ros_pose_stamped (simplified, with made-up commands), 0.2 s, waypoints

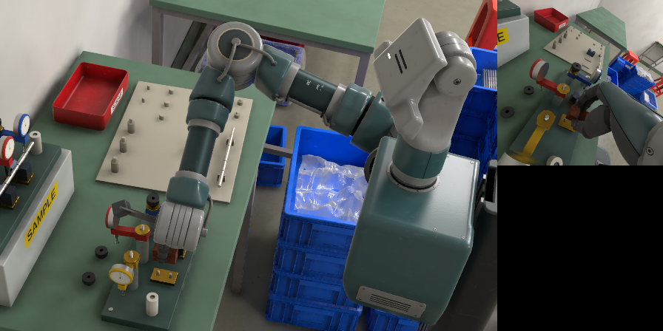R 446 -6 101, 18 2 -98, 10 -99 0, 17, tips 15 31 124, 24 62 126, 6 63 125, -9 40 59, -21 39 54. Base. Camera 115 884 1183, 16 -73 -67, -95 -29 10
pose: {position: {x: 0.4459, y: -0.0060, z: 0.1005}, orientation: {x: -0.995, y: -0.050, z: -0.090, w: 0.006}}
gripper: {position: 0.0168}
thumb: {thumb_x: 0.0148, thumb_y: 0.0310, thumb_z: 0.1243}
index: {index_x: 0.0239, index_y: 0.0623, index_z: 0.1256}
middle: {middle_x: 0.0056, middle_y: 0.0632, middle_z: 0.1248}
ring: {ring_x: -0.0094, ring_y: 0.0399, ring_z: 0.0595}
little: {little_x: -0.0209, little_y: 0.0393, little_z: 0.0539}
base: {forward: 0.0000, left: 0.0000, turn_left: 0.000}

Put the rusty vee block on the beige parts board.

pose: {position: {x: 0.4515, y: -0.0193, z: 0.1526}, orientation: {x: -0.995, y: -0.054, z: -0.089, w: 0.007}}
gripper: {position: 0.0023}
thumb: {thumb_x: 0.0171, thumb_y: 0.0507, thumb_z: 0.1176}
index: {index_x: 0.0221, index_y: 0.0509, index_z: 0.1218}
middle: {middle_x: 0.0060, middle_y: 0.0549, middle_z: 0.1212}
ring: {ring_x: -0.0095, ring_y: 0.0405, ring_z: 0.0578}
little: {little_x: -0.0209, little_y: 0.0402, little_z: 0.0523}
base: {forward: 0.0002, left: 0.0000, turn_left: 0.000}
